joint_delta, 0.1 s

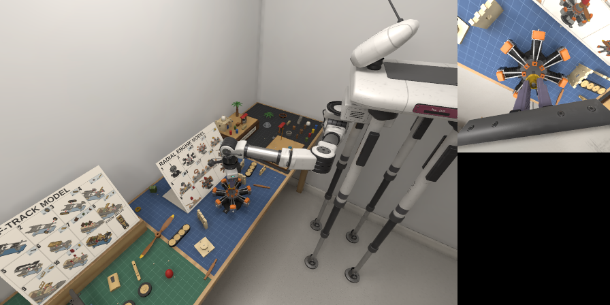R joints -87 99 89 81 81 94 -26, 641 422 156, -2 -2 -100, 53 -85 0, 15. Torso joints 621. Base. Camera 355 1085 965, 31 -70 -65, -92 -38 -3

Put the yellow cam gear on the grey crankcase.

R500495505502504495499495 B500500500
